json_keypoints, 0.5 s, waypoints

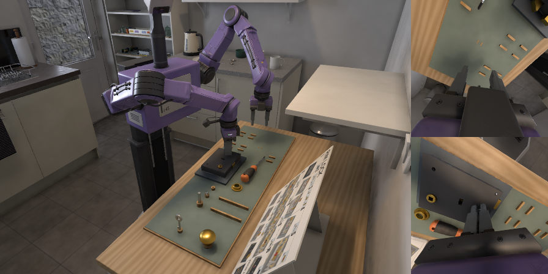R 405 27 62, 0 0 -100, -74 67 0, 8. L 417 244 117, 0 0 -100, -83 -56 0, 52. Base. Camera 983 -720 679, -59 63 -50, 74 67 -3
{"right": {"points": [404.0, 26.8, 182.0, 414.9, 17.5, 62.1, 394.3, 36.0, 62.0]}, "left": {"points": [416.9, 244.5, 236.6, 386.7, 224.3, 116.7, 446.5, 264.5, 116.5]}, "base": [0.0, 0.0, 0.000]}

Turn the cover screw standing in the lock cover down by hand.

{"right": {"points": [404.4, 27.1, 180.9, 420.7, 12.7, 61.0, 389.1, 41.5, 60.9]}, "left": {"points": [417.5, 244.5, 236.9, 387.3, 224.3, 117.0, 447.1, 264.4, 116.8]}, "base": [0.1, 0.0, 0.000]}
